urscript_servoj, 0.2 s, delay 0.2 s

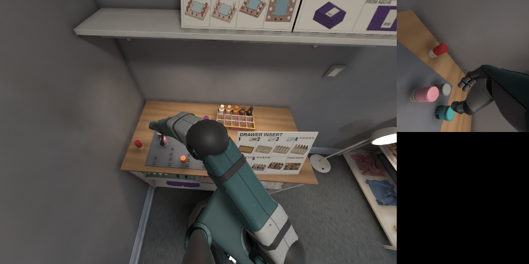R joints -76 52 86 -2 -34, 230 671 147, 38 12 -92, -23 97 3, 37, tips 15 21 124, 24 73 125, 7 73 126. Torso joints 713. Base. Head 35 58. Camera -4 213 850, 43 30 -85, 58 -82 0
servoj([-1.3316, 0.8995, 1.5049, -0.0351, -0.6008])
rq_move(156)
set_thumb([0.015, 0.021, 0.124])
set_index([0.024, 0.073, 0.125])
set_middle([0.007, 0.073, 0.126])
set_torso([0.713])
set_base([0.000, 0.000, 0.0000])
set_head([0.6154, 1.0142])

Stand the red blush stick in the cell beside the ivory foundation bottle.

servoj([-1.4683, 1.0044, 1.3018, 0.0436, -0.6917])
set_thumb([0.015, 0.020, 0.124])
set_base([0.000, 0.000, 0.0004])
